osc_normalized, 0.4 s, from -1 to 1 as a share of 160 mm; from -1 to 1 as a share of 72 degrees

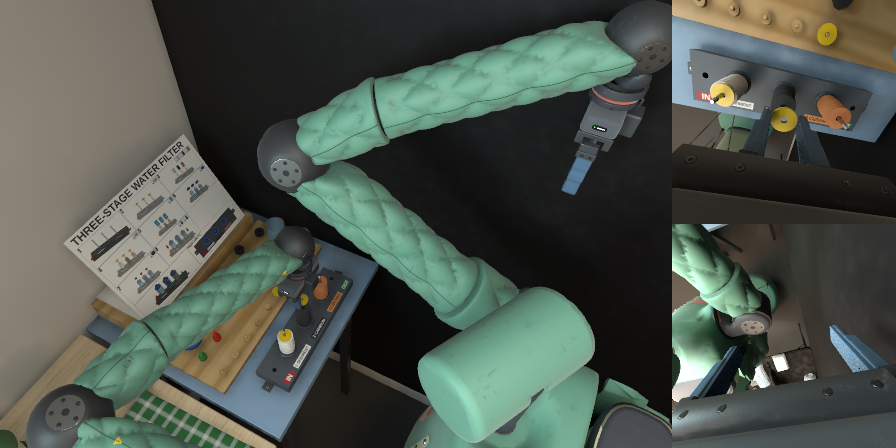R 102 -365 1523, 0 0 -100, 0 -100 0, 110. L 544 -167 1028, 0 -1 -100, 6 -100 1, 31. Base. Camera 133 316 2059, 34 -54 -77, -86 -51 -2

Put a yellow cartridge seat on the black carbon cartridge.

[0.000, 0.000, 0.000, 0.000, 0.000, 0.000, -1.00, -0.002, 0.004, -0.126, 0.000, 0.000, 0.000, 0.49, 0.000, 0.000, 0.000]
